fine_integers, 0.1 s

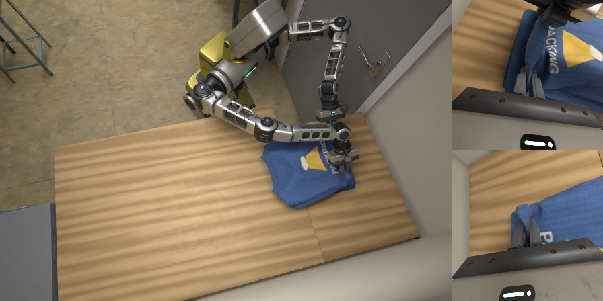R 691 -54 70, 60 -24 -76, -52 -84 -15, 8. L 547 60 72, 62 -41 -67, -56 -83 -2, 8. Base. Camera 537 -679 1223, -23 30 -93, 75 66 3
69056,-5421,6962,27709,-8634,10674,828,54653,6013,7227,25613,-8010,11465,824,0,0,0

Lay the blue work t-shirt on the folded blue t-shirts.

69395,-4893,6652,27714,-8652,10890,640,55057,6659,6723,25702,-8045,11640,442,2,3,0
